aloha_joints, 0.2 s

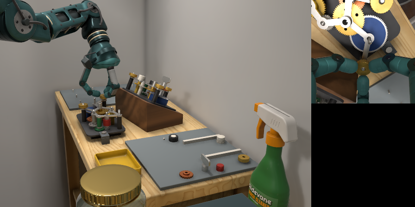R joints -60 14 83 -40 -107 -79, 315 276 67, 0 0 -100, -66 75 0, 19, tips 0 -18 137, 16 9 137, -16 9 137. Torso joints 791. Base. Camera 458 -701 379, 1 95 -32, 100 -1 1
[-1.054, 0.236, 1.456, -0.691, -1.873, -1.388, 0.13, 0.000, -0.018, 0.137, 0.016, 0.009, 0.137, -0.016, 0.009, 0.137, 0.791, 0.000, 0.000, 0.000]

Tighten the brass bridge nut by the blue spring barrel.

[-1.064, 0.158, 1.563, -0.702, -1.668, -1.683, 0.16, 0.000, -0.020, 0.137, 0.018, 0.011, 0.137, -0.018, 0.011, 0.137, 0.791, 0.000, 0.000, 0.000]
